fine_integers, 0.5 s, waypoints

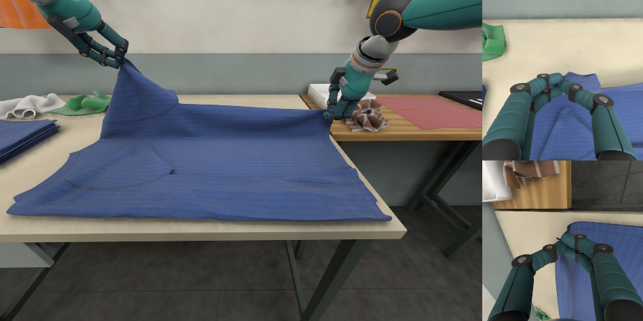R 685 -234 868, 52 1 -85, -85 0 -52, 0, tips 0 -3 141, 12 6 144, -12 7 145. L 684 276 990, 68 -9 -73, -12 -99 2, 0, tips 0 4 141, 12 -8 145, -12 -6 144. Base. Head 0 35. Camera 196 0 1058, 81 0 -58, 0 -100 0
68463,-23394,86777,-19119,19006,-5328,0,0,-335,14095,1151,604,14436,-1152,717,14472,68384,27575,99033,28586,-1584,11390,0,0,414,14145,1151,-821,14468,-1151,-621,14440,0,0,0,-12,6188

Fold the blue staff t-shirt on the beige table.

68028,-23329,86501,-19116,19006,-5338,0,0,1428,13006,1152,-1089,13538,-1152,-1066,13556,67558,27586,98379,28456,-1711,11633,0,0,-1455,13024,1152,908,13615,-1151,992,13599,0,0,0,-12,6193
